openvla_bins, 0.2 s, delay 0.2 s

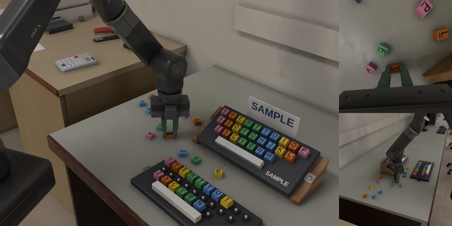R 1 61 1108, 0 85 53, 100 -5 8, 20. Base. Camera 654, 0 -85 -53

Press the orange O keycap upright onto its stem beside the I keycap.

130 119 116 128 125 127 1 128 128 128
